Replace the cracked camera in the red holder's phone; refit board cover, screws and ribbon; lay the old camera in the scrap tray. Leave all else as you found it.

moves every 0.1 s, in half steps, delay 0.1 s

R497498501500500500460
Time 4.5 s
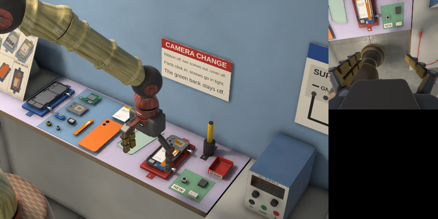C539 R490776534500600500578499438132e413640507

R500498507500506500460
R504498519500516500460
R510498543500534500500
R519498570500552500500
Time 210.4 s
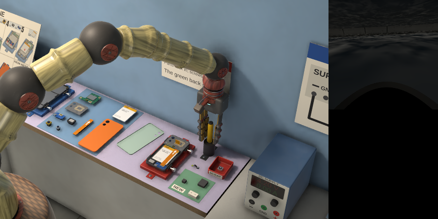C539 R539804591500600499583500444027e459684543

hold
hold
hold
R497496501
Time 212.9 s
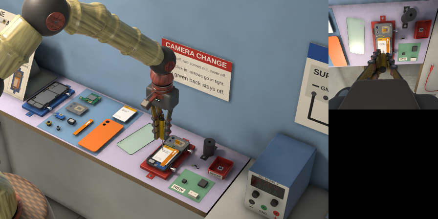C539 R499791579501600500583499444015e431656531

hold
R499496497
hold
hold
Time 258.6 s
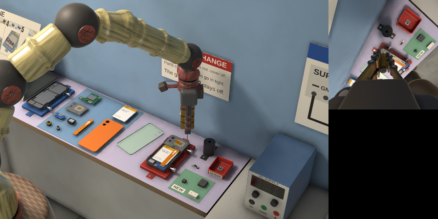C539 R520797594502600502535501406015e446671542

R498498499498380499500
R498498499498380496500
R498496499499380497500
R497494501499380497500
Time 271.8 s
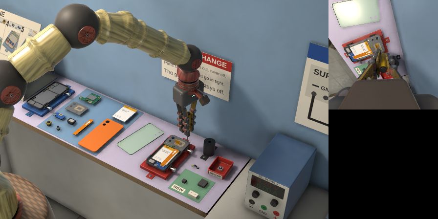C539 R521798595502600502589498545015e446671542

R497500498502620501500
R497500498502618501500
R497500498502618504500
R497500498502618504500
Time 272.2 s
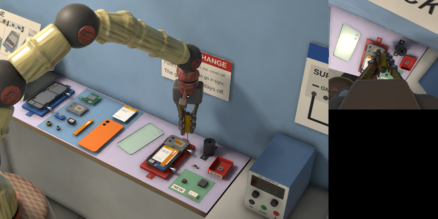C539 R521798595502600501593499462015e446671542

R497500498502618501500
R496500499502618501500
R496500499502620501500
R498500499503620502500
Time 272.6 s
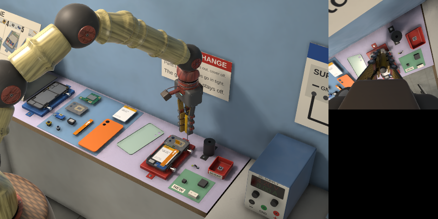C539 R520798595502600501521500402015e446671542

R498500499503618502500
R498500499503618502500
R497500501502618501500
R497500501502618501500
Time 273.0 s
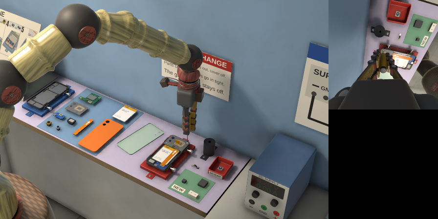C539 R520798595502600501440502420015e446672542

R497500501502618501500
R498500499503612502500
R498500499502586501500
R497500498502556501500
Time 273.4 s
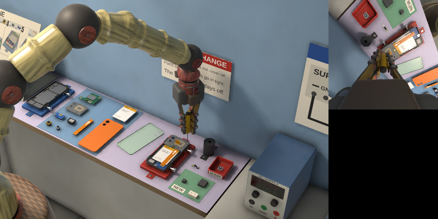C539 R520798595501600501403501477015e447672542

R497496498500528500500
R497492498500502500500
R498490499499452497500
R498492499499406497500
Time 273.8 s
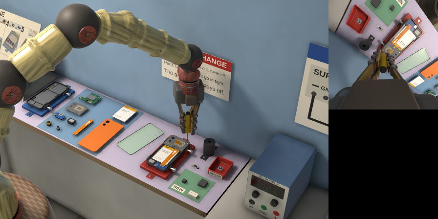C539 R521797595502600501404502471015e446671542

R497494498498384499500
R497496498498382499500
R498496499499380497500
R498498499499380497500
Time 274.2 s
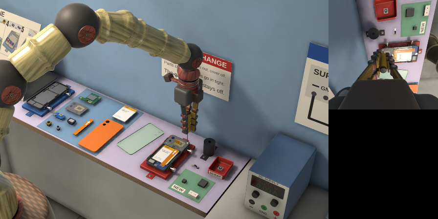C539 R520797595502600501460502408015e446671542

R498496499498380499500
R498496499497380498500
R498496499499380497500
R497496501499380497500
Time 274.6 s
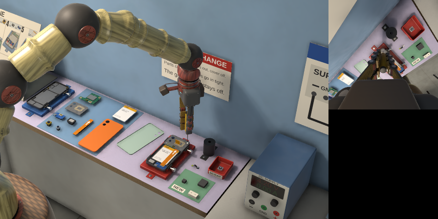C539 R520797595502600501545500411015e446671542

R498496499499380497500
R498496499498380496500
R498496499498380496500
R497496501498380499500
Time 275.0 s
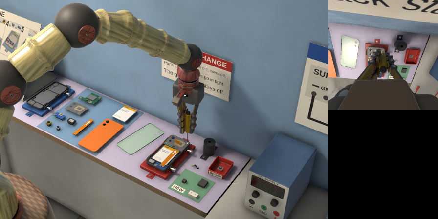C539 R521797595502600501598498478015e446671542

R497496501498380499500
R498496499499380497500
R498496499499380497500
R497496498499380497500
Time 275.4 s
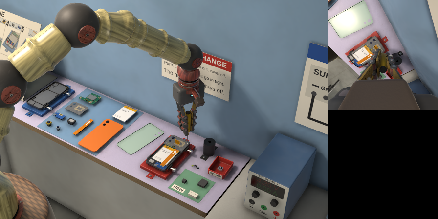C539 R521797595502600502579498562015e446671542

R498496499498380496500
R497496501498380496500
R497496501498380499500
R496498499498388499500
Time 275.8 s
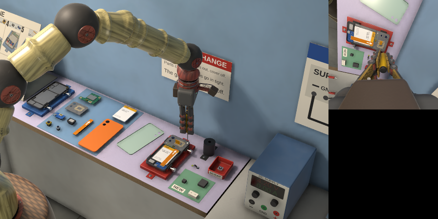C539 R520797595501600502492499600015e446671542

R497502498501430498500
R497504498501474498500
R498502499
hold
